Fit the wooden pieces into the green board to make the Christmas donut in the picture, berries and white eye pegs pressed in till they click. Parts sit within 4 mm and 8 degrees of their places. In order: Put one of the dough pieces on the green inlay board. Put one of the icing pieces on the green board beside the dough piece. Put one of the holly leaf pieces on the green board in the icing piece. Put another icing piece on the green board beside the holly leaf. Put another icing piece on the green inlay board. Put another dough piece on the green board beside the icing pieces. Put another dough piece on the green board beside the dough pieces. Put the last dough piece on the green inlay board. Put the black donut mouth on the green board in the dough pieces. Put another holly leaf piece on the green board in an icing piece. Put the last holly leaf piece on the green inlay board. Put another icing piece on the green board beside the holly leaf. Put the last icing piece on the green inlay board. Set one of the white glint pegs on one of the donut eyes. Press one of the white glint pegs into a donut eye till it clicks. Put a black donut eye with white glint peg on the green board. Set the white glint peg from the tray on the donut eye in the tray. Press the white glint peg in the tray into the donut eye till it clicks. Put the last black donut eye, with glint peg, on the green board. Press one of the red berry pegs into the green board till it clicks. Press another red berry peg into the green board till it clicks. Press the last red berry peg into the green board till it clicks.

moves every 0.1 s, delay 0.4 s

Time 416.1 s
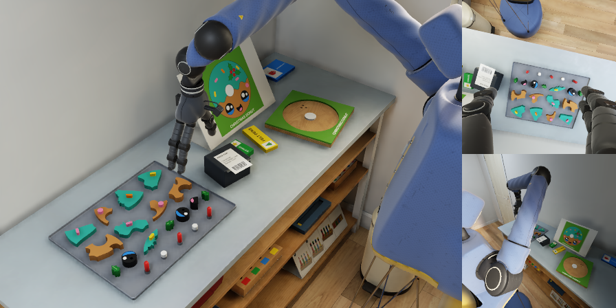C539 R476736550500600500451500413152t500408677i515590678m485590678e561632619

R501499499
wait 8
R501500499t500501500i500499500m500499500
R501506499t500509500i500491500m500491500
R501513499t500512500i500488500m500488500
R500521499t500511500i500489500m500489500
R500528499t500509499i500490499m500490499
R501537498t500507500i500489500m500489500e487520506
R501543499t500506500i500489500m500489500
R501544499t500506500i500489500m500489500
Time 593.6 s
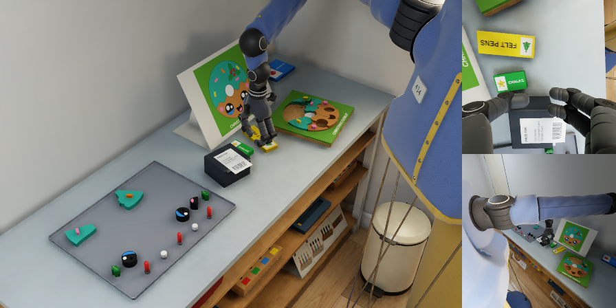C539 R518792628499600498551499414032t500472659i515526660m485526660e572662711

R458499448499531500500
R459501451499532500500e451499460
R461502454499533500500e456501461
R465504458499532500500e462505463
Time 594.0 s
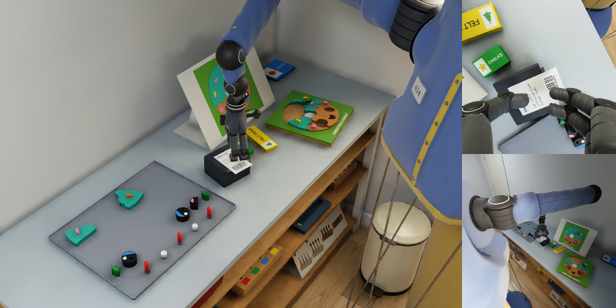C539 R499792608500600498512498401032t500472659i515526660m485526660e542658695

R471507464499527500500e470508469
R475510470499519501500e476509472
R479515474499510501500
R484518479
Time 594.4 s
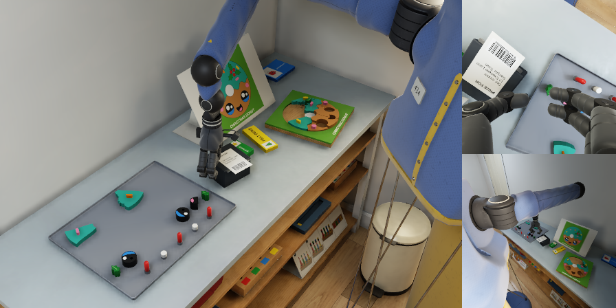C539 R482794588500600498465498406032t500472659i515526660m485526660e522658677

R491517488500500501500
R497511495
R500505499
hold
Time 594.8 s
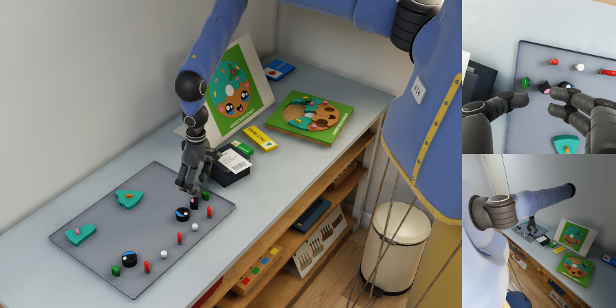C539 R473800577499600497449497414032t500472659i515526660m485526660e512662666

hold
hold
hold
R502498499
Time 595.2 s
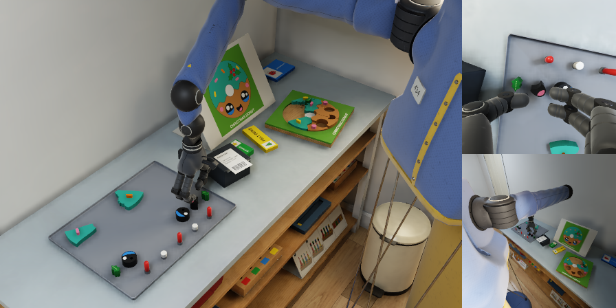C539 R471804576499600497449497414032t500472659i515526660m485526660e511664664

R504498500
hold
hold
hold
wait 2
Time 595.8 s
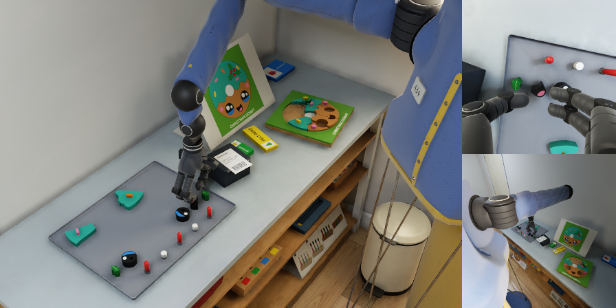C539 R472804576498600497449497414032t500472659i515526660m485526660e511664664

hold
R502504499
R502510499
R502513499
R501511499e498505497
R502510499
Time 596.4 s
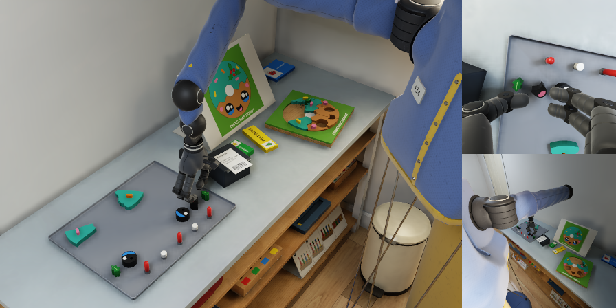C539 R472804576498600497449497414032t500472659i515526660m485526660e511664664

R501507499
hold
hold
R501498499t500505500i500496500m500496500
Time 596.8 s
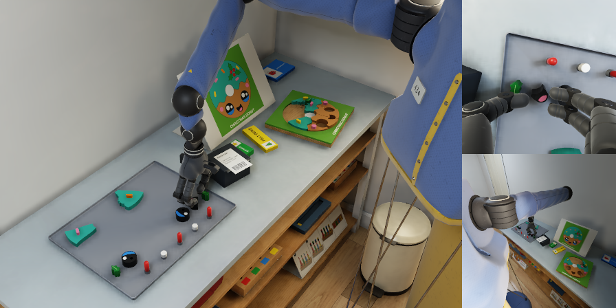C539 R472810576499600497449497414032t500472659i515526660m485526660e510666663

R501499499500501500500i500495500m500495500
Rt500505500i500495500
Rt500503500i500495500m500495500
Rt500498500i500495500m500499500
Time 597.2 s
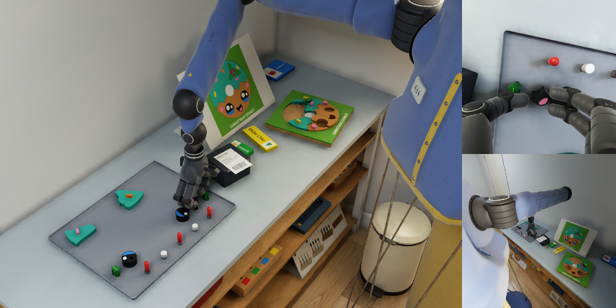C539 R472811576499600497449497414032t500472659i515526660m485526660e510667662

Rt500499499i500499499
Rt500504497i500497498m500497498
Rt500507497i500497498m500495498
R501498500t500505498i500498499m500496498
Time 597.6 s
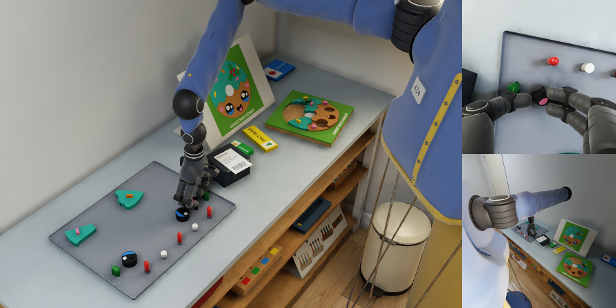C539 R472811576499600497448497414023t500476659i515521661m485522661e510667662

R501495500t500506497i500497498m500495497
R501491499i500496498
R502487499t500507497i500495498m500493497
R502484499
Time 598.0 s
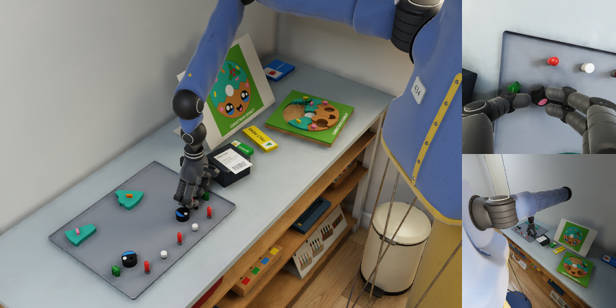C539 R472811576499600497448497414023t500476659i515520660m485522660e510667662

R501484500i500494498
R501486499t500508496
R501491499
hold
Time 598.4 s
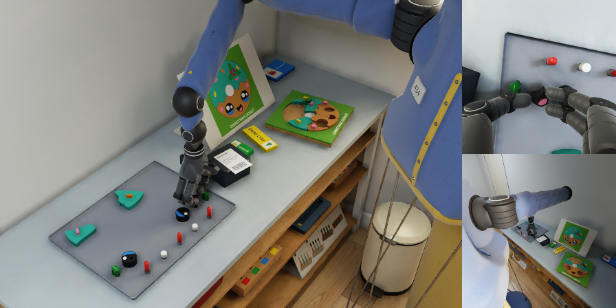C539 R473808576498600497449497414023t500476659i515520660m485522660e511665664

hold
hold
R502491500
R503482501
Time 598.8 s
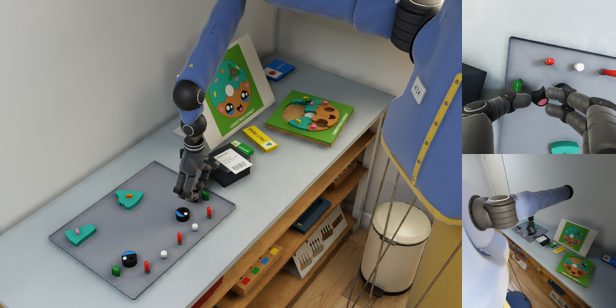C539 R473803576498600497449497414023t500476659i515520660m485522660e511664664

R507473505e507485510
R512469510500498500500
R519470516500491500500m500492497
R527475523500483500500t500509496i500493497
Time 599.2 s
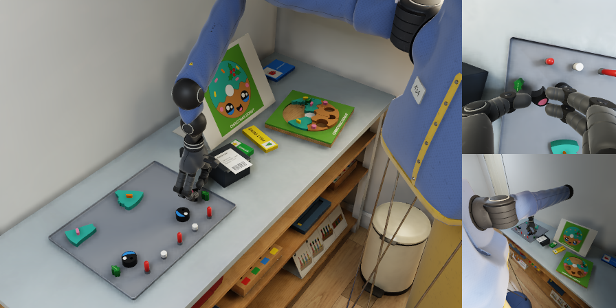C539 R473800576498600497448497414023t500476659i515520660m485522660e512662666

R534483530501475500500
R540488536501470499500t500510495m500491496e535494535
R544494540501469499500e541497538
R547497543500468499500e550501543
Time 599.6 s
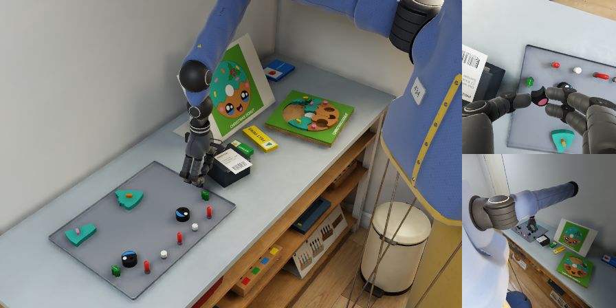C539 R480789583498600496460496409023t500476659i515520660m485522660e520656675

R549498544500468500500
R550499544500469500500
R550500544501469500500
R548499543501469499500
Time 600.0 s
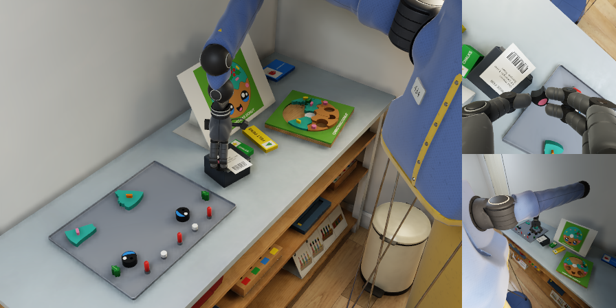C539 R498786600500600496503496400022t500476659i515520660m485522660e538655692

R547498543501470499500
R546498541501470500500
R546499540501471500500e578515524
R545499540501472500500
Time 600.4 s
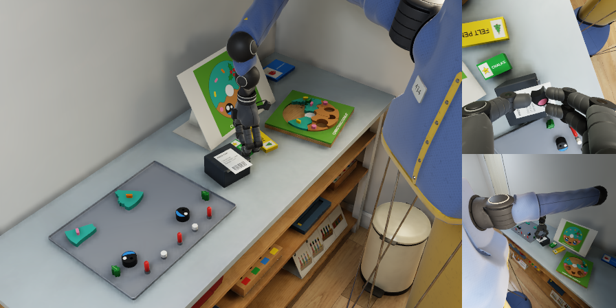C539 R518786618501600497547497412022t500476659i515520660m485522660e565659708

R544499539500472500500
R545499540501471499500
R544499539501472499500e581513505
R543499539501472500500e583513499
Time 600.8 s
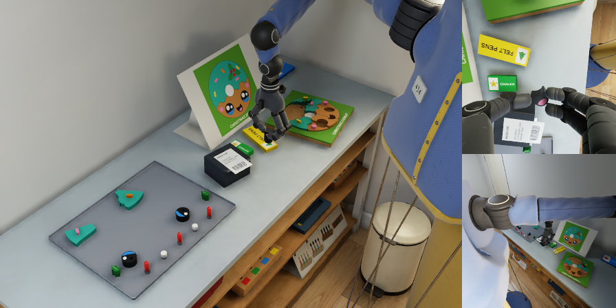C539 R537786636502600498579497439022t500476659i515520660m485522660e597666718

R545499540501471500500e587509495
R546498541501471500500e582503489
R546499541501471500500e580502484
R546499542501470500500e579499480
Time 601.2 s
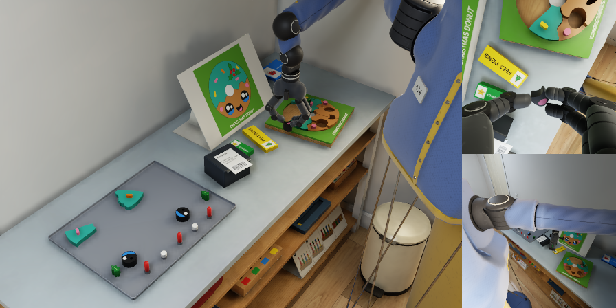C539 R556786653503600499597497476022t500476659i515520660m485522660e632671720

R545500541501470500500e573497477
R542502538501470500500e564495476
R538505535500470500500e554490478
R533511530500473500500e536476485
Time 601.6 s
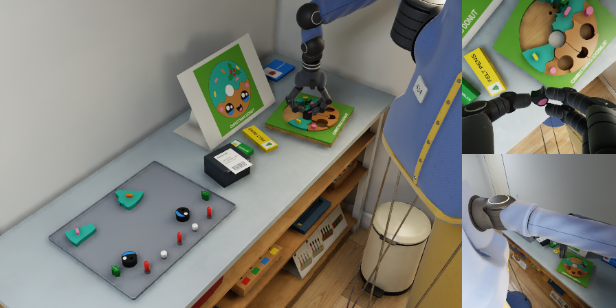C539 R575786671503600500598497519022t500476659i515520660m485522660e666672714

R527516524501479500500e517466493
R519521518501488500500
R513524513e502489500
R507521506e500499501
